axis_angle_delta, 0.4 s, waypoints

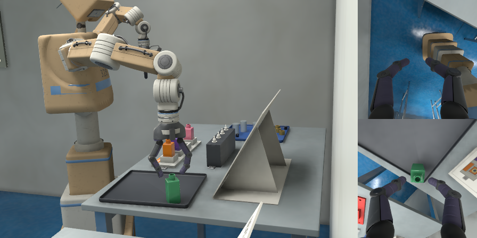R 331 -658 949, 0 0 -100, 98 18 0, 48, tips 0 -33 146, 0 32 146. L 268 332 1123, 0 0 -100, 0 -100 0, 34, tips 0 26 146, 0 -25 147. Base. Camera 284 -1819 1357, 6 97 -21, 100 -8 -5

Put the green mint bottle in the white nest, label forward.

right position: 0.1 0.0 -3.6; rotation: 0.20 -0.86 -0.47 0.1; gripper: 4.9; thumb: 0.0 0.1 0.0
left position: 0.0 0.0 0.0; gripper: 3.5; thumb: 0.0 0.0 0.0; index: 0.0 0.0 0.0
base: 0.0 0.0 0.0
